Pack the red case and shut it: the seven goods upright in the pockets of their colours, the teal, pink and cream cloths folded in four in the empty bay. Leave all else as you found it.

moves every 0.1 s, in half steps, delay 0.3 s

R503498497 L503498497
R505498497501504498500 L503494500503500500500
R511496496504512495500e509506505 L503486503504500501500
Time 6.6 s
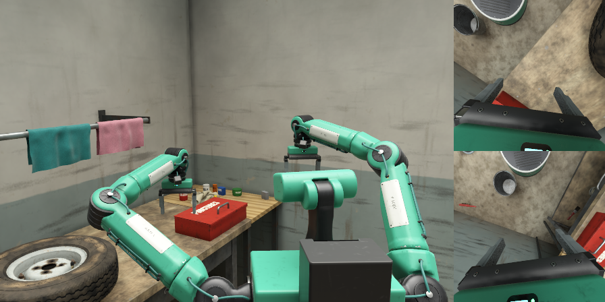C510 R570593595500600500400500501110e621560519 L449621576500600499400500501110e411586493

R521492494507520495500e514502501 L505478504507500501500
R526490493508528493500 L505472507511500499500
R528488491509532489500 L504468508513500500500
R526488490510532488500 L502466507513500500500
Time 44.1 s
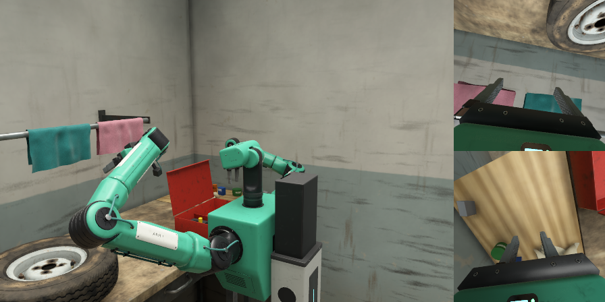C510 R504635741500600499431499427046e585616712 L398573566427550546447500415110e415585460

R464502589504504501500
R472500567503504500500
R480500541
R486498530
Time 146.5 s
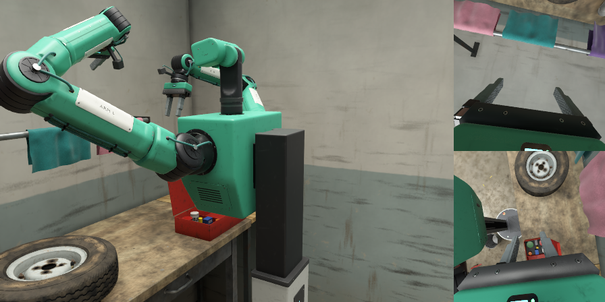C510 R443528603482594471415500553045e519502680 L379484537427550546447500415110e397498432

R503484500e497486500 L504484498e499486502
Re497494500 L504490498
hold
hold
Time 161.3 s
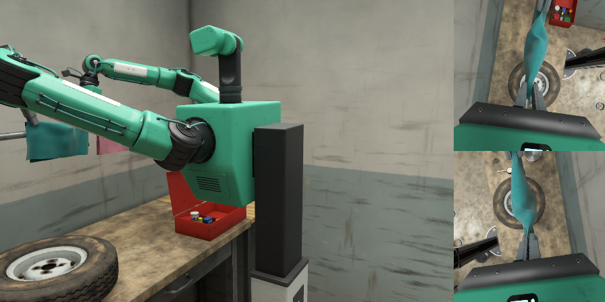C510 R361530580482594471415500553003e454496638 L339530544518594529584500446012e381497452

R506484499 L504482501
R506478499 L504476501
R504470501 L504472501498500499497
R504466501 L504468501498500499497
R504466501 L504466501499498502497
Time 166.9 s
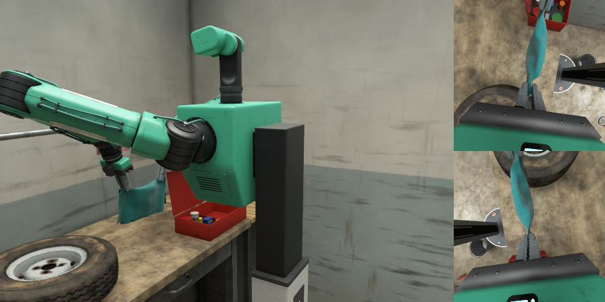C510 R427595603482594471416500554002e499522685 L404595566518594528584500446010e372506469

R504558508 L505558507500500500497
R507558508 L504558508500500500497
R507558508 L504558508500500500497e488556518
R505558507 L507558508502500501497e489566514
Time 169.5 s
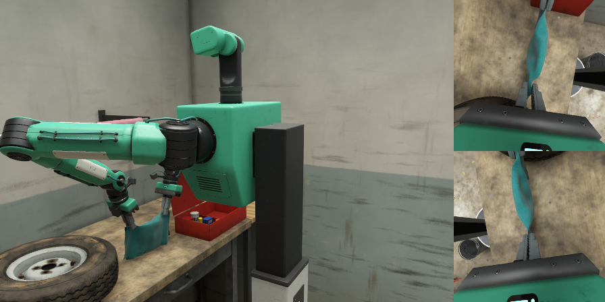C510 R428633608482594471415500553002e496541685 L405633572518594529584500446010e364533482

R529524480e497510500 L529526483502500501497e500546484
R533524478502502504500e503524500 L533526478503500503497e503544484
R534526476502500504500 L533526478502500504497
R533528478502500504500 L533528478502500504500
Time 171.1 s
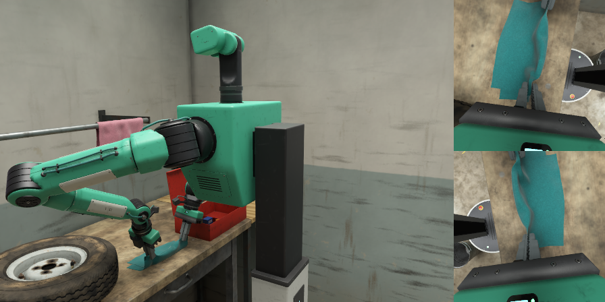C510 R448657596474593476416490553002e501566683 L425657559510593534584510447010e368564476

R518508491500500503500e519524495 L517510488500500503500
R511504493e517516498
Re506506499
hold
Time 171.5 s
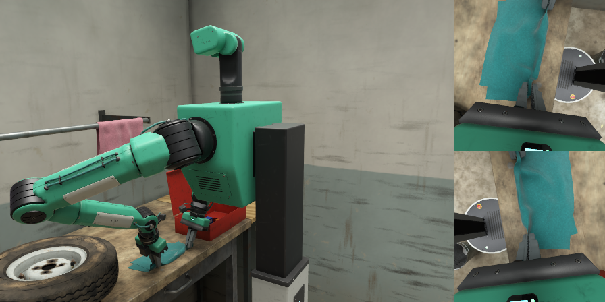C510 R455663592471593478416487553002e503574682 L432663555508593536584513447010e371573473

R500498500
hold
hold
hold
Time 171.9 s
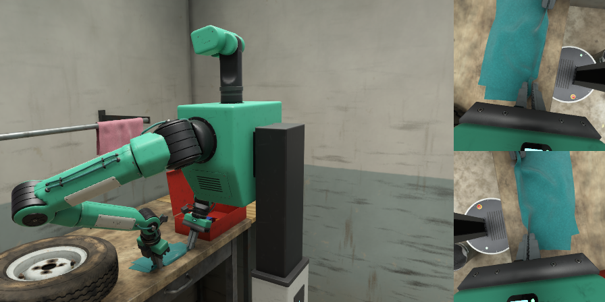C510 R456664591470593478416486553002e506576682 L433663554507593535584514447010e371575472

R504498498500500500510 L505498497
R505498497500500500508 L509498495500500500518
R505500497 L511498493
R505500497502500501515 L513494493500500500507
R507498495 L515476491
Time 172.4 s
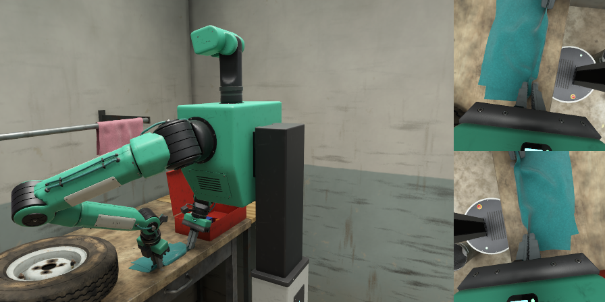C510 R456663591471593478416486553002e506576682 L433663554507593535584514447010e371575472

R507498495500500500510 L512458492
R507498495 L504454498499508502500
R508498496500500500504 L498462506496516502504e482454529
R508492496 L492474514490524502500
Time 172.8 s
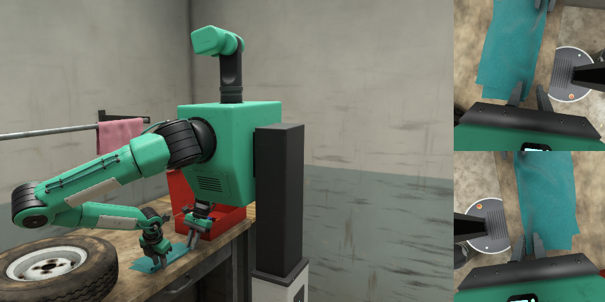C510 R457663590470593478416486553017e506577681 L435661553507593535584514447030e372575472

R508486496 L486484517489530504503
R505480497 L485490519489532504500
R505476497 L483490517487532503503
R505474497 L483490517487532503500
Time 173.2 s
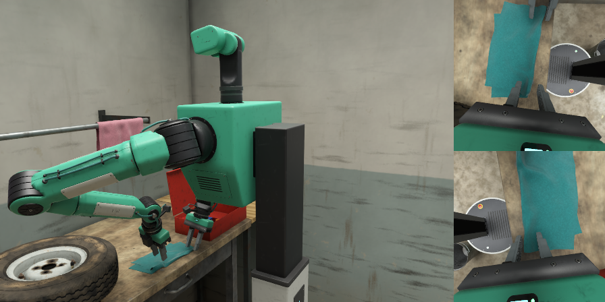C510 R458663589470593478416486553030e507577681 L435653554509595531577513438034e368566476

R505474497 L483488517489532504500
R502474501501500498500 L483490517489534504500e496460546
R498476509501502496505 L482490516489534504505e501474540
R492480519502502491500 L482492516489532504500e500474536
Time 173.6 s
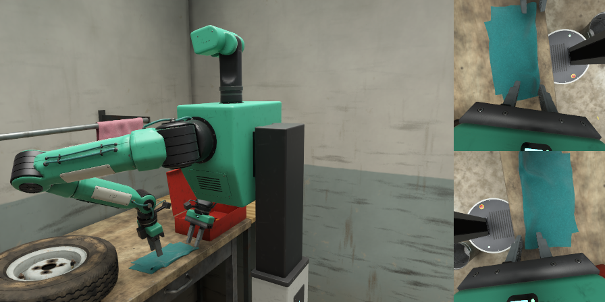C510 R459658589470593478416486553030e507575682 L430651558513597520560508420040e365555488

R487486528503502487508 L480494515489532504500e503474541
R484490533504502485500 L480498512493534505500e502476532
R485490534504504485504 L481504511499536507500e503484525
R485490534503504487500 L482506509502534507500e502488520
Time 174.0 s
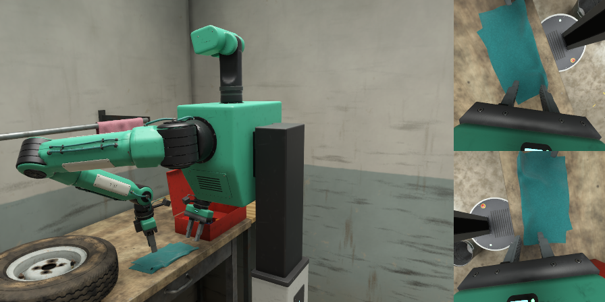C510 R459653591474594479417488554035e506570684 L426650562514599508537502407045e365548498

R485490531503502487500e482462503 L482506509501534506500
R484496526506504487500 L482506509501534506500e502504510
R485500519509506489500 L481506511502534507500e500516497
R487506513510506490500 L482510506501534506500e502514504
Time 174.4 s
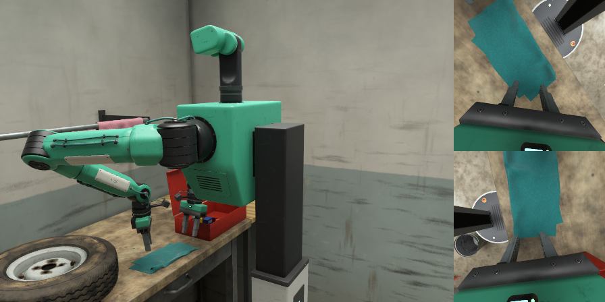C510 R455651598482597482417495555044e503562685 L422650564511599503515501401045e366544504

R488508508509506492500 L482508506501534506500
R488508508511506493500 L481506511501536506500
R488510508512506492500 L481508511501536506500
R487510510512506492500 L482508509502534507500e502508507
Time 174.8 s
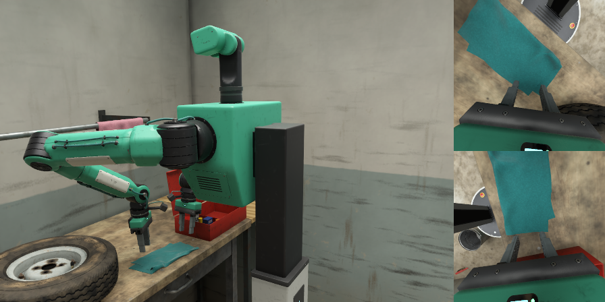C510 R451651604491599488419500559044e497558684 L417652567507600501486502401045e366546505

R485510509511506493500 L484506507502532507500e499518494
R491506505508506493500 L485504506501526506500e499516494
R493502502505504497500 L489502504500518503500e500504500
hold
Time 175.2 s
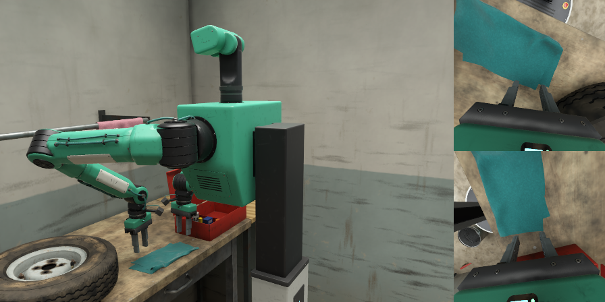C510 R448654606497600496422500562044e491559681 L413654570503600500459501409045e367545508

hold
hold
hold
hold
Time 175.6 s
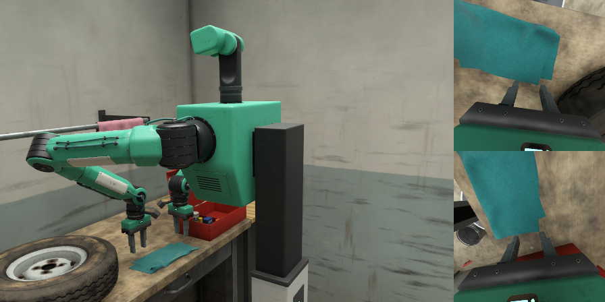C510 R446655607500600500424500565044e487559680 L410655571501600500447501415045e367547508

R503512500 L497512500
R504528501 L495528503500502503500
R506540502 L493540505
R507544503 L493544505e506542502
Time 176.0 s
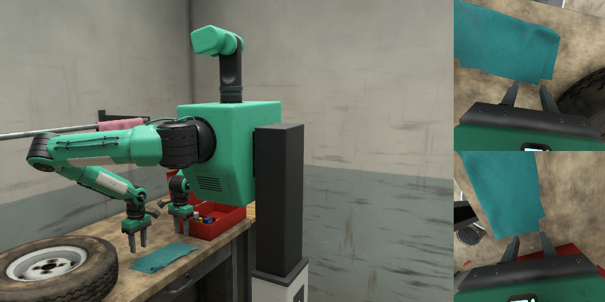C510 R446655607500600500424500565044e487559680 L410655571501600500447501415045e367547508

R506534499 L496534502e505544494
R503520497 L500518497e503534490
R501510498 L501508498e502520494
R501506498 L501506498
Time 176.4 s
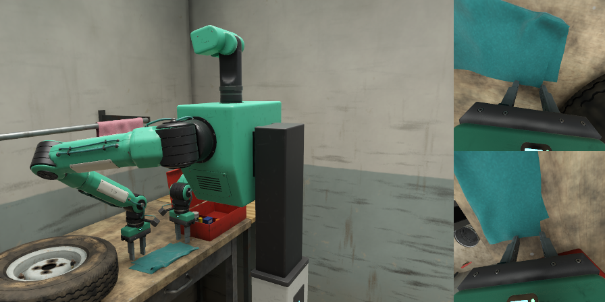C510 R447664608500600500424500565044e488564679 L409664572500600500446500416045e368553509

hold
hold
hold
hold
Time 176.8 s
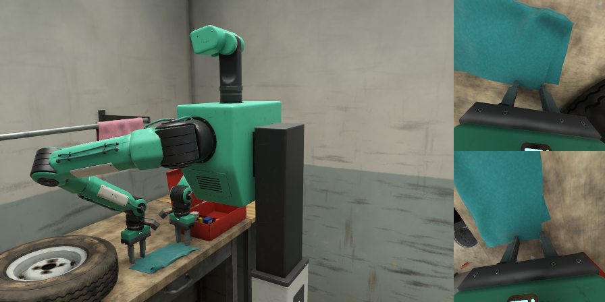C510 R447666608500600500424500565044e488566678 L409667572500600500446500416045e368558508

L501500498
L501502498
hold
hold
R503502500501500498494 L501500498500500500493
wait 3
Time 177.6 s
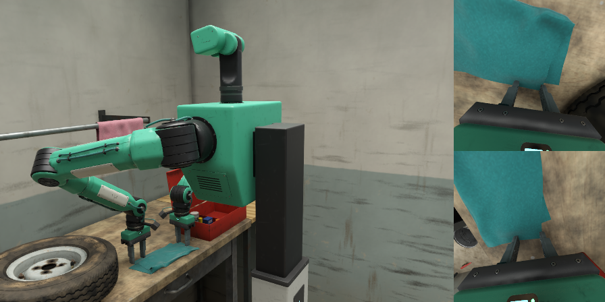C510 R447666608500600500424500565044e488566678 L409667572500600500446500416045e368558508

R501502498500500500495 L501500498500500500494
hold
hold
hold
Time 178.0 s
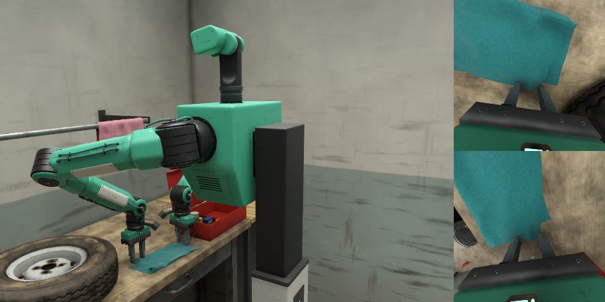C510 R447666608501600500424500564038e487566678 L409667572500600500446500416038e368558508

R503502500500500500494 L501500498502500501495
hold
hold
hold
R503502500502500501494 L501500498500500500493
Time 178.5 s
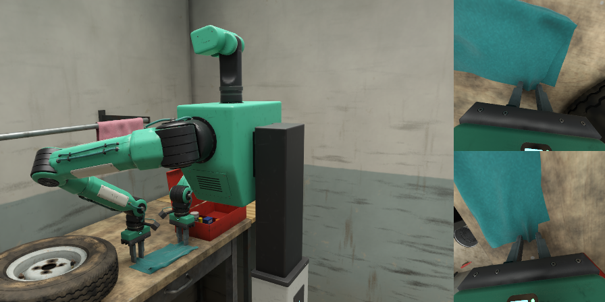C510 R447666608501600500423501564027e488566678 L409667572500600500446500416028e368558508

hold
hold
hold
R503502500501502498494 L501500498499500502495
hold
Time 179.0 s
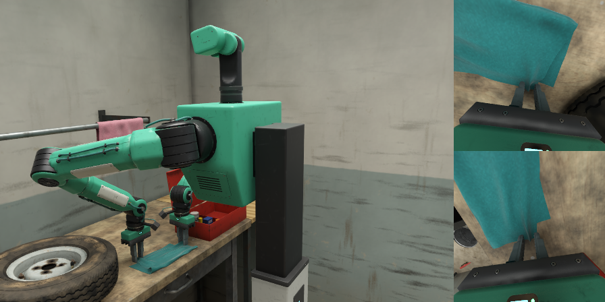C510 R447666608500600500423500564021e488566678 L409667572500600501446500416021e368558507

R502502501500500500500 L500502500500500500500
hold
R502502501500500500495 L501500498500500500494
hold
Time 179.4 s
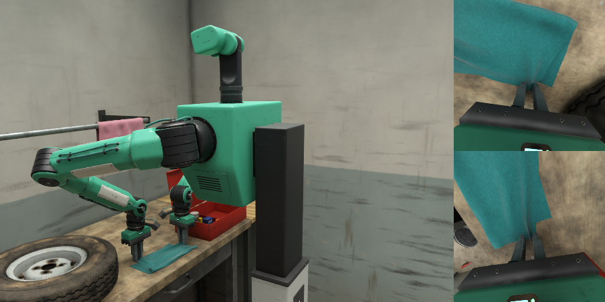C510 R447666608500600500424500565015e488566678 L409667572499600500446500416016e368558508

hold
hold
R503502500503500500497 L501500498500500500497
hold
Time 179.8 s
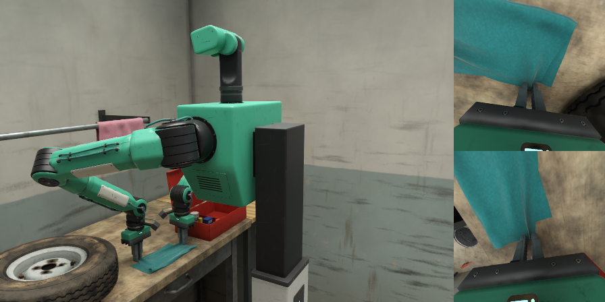C510 R447666608500600499423501564010e488566678 L409667572499600500446500416010e368558508

L500500497500500500503
hold
R503502500500500500497 L501500498500500500497
hold
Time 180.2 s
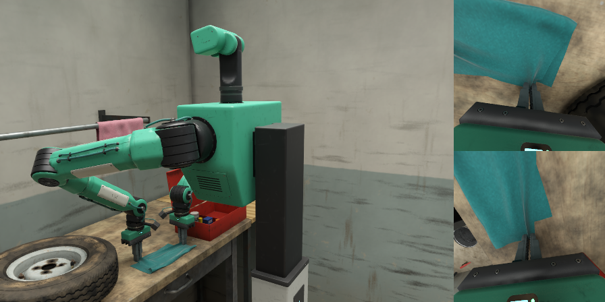C510 R447666608500600500423500564005e488566678 L409667572500600500446500416004e368558508

hold
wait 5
R504496498 L501494496500498503500
R505490497 L503484493502496504500
R505482494501498498500 L506474489502496504500
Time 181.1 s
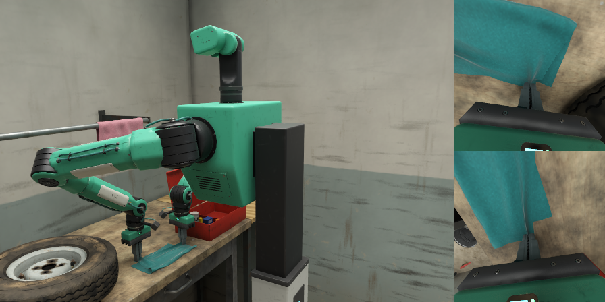C510 R447666608500600500423500564002e488566678 L409667572500600500446500416003e368558508

R503476493501496498500 L507470485502494504500
R503474490500494500500e490482500 L509470482502492507500
R502474488500494500500e487478500 L509470482504492508500
R500476490500492500500e487482497 L511472480504492508500
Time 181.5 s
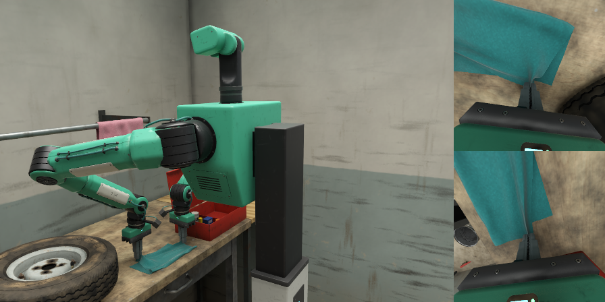C510 R448664607500600500422500563002e488565678 L410663571498600501448500414003e368556506

R499478489500492500500e490488497 L511474480503492505500
R499482489501494498500 L508480483502494504500
R499486492501496498500 L506484489502496504500
L505492494
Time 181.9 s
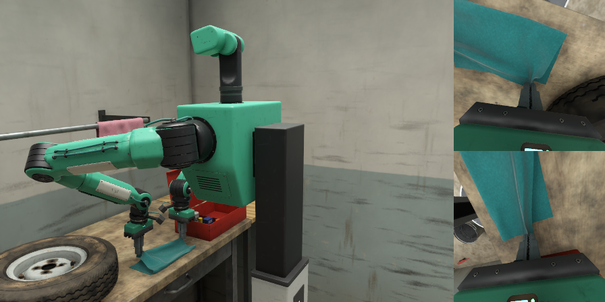C510 R447659605500600500420500560002e485561678 L411657567493600503453500412003e367554503

hold
hold
hold
R498502496500496503500 L499504494500498500500
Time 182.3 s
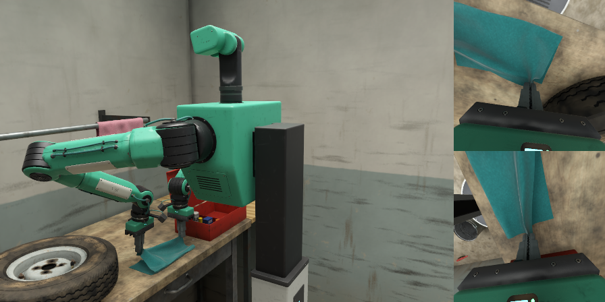C510 R447656604501600500418501557002e484560678 L412654565490599505456500410003e366552502

R493506492500494503500 L495510491502496501500
R489510488499490502500 L490518487503492503500
R487512487499488502500 L487524484502490504500
R488516490500490500500 L489526488
R488520493500492500500 L492526494502498501500
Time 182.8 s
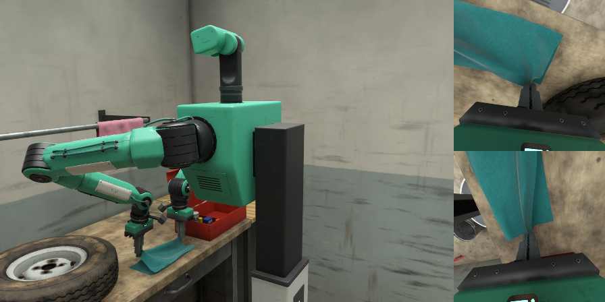C510 R446657603500600500416500554002e483560677 L412656564489599505458500409003e366553501

R490524497 L495526496
R493526499500498503500 L497524497
R496520502502498501500 L497518500
R499514502500498500500 L500514500
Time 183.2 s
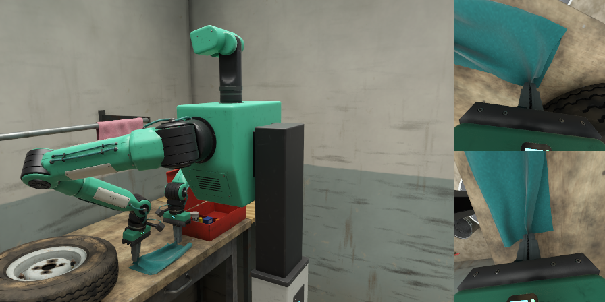C510 R443662601500600500412500548002e480562675 L409662562488599505461500408003e366557498

R500508500 L500506500
hold
hold
hold
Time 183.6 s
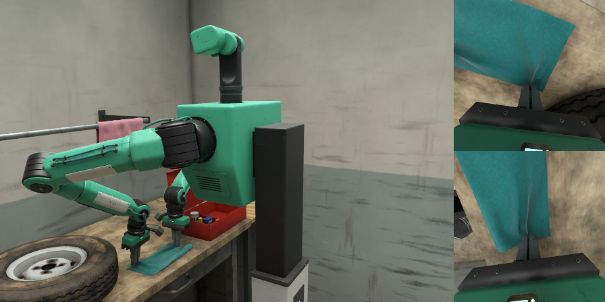C510 R441666601499600500412500547002e479565673 L408666562488599506461500408003e367560498

R500500500500500500510
R499500502500500500508 L501500498500498503510
R496500502 L500500497502498504506
R496500502500500500506 L501498496502500504500
R496500502 L501498496502500504504
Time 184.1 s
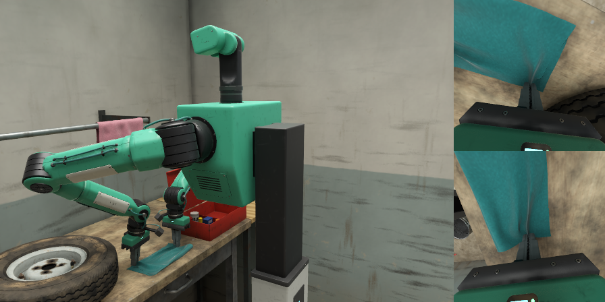C510 R441666601499600500412500547002e479565673 L408666562488599506461500408003e367560498

R495500503500500500506 L500500497502500504508
R495500503 L500500497502500504500
R495502503500500500506 L501498496500500503505
R495502503 L501500496500500503500
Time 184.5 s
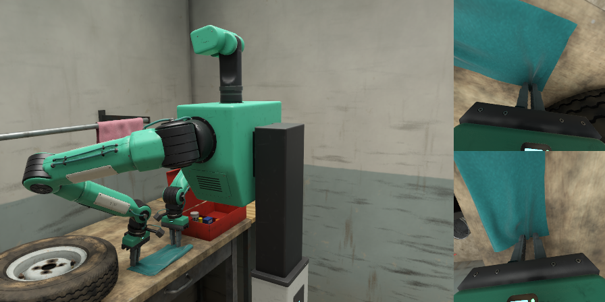C510 R440666602500600499412500547016e479565673 L408666562485599507462500407008e367561498

R495500503503500500507 L500500497502500504504
R496502502 L500500497501500506500
R496502502500500500506 L501500496501498506504
R495502503 L501500496502498504500
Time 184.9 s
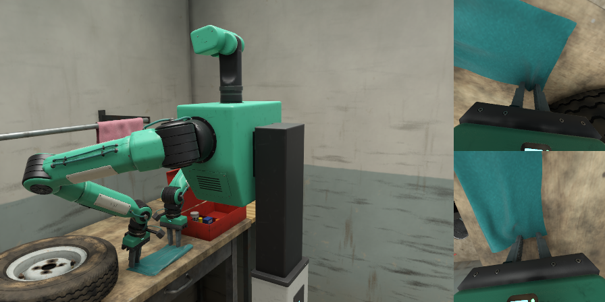C510 R439666603500600499412500547028e479565673 L408666561482598507462500407020e367561498

R495502503 L500500497502500504503
L500500497
R499502502
hold
